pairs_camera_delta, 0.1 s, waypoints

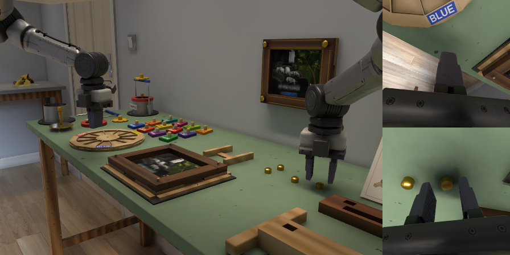R 299 109 789, 0 97 23, 88 11 -46, 36. L -285 -12 1021, 1 97 23, 88 11 -47, 0. Base. Camera 325, 0 -97 -23

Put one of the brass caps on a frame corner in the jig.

R: position x=+0 y=+12 z=+1 rotation rx=+0.0 ry=-1.0 rz=-0.3 | L: position x=+1 y=+0 z=+0 rotation rx=+0.0 ry=+0.2 rz=+0.3 | base forward=+0 left=+0 turn_left=+0.0
